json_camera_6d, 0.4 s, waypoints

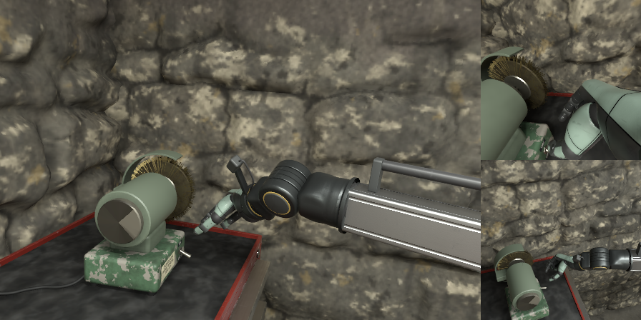R -75 130 735, -77 58 25, 16 -20 97, 21, tips 15 22 124, 15 71 125, 6 44 75, -10 40 66. Camera 1344, 7 -97 -21
{"arm": {"position": [-0.075, 0.130, 0.735], "rotation": [-0.614, -0.787, -0.058, 0.161, -0.197, 0.967], "gripper": 0.021, "thumb": [0.015, 0.022, 0.124], "index": [0.015, 0.071, 0.125], "middle": [0.006, 0.044, 0.075], "ring": [-0.010, 0.040, 0.066]}}

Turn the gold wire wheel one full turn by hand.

{"arm": {"position": [-0.070, 0.034, 0.785], "rotation": [-0.575, -0.815, -0.070, 0.160, -0.196, 0.967], "gripper": 0.021, "thumb": [0.015, 0.022, 0.124], "index": [0.015, 0.072, 0.125], "middle": [0.006, 0.044, 0.075], "ring": [-0.010, 0.040, 0.067]}}
